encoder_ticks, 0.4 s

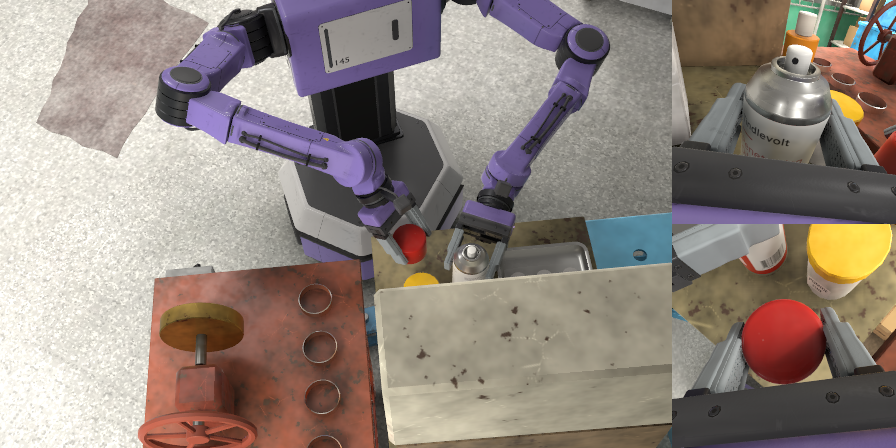R joints 122 35 61 102 83 53 17, 588 -62 85, 46 32 -83, 57 -82 0, 65. L joints 74 39 98 94 -3 16 73, 682 17 105, 76 -65 -9, -65 -76 0, 67. Torso joints 488. Camera 1352 -295 1462, -53 7 -85, 28 96 -10
3438,2444,2737,3206,2990,2649,2247,65,2891,2492,3159,3116,2019,2236,2875,67,488

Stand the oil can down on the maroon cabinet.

3438,2443,2737,3205,2991,2649,2246,55,2889,2493,3160,3118,2018,2236,2875,94,488
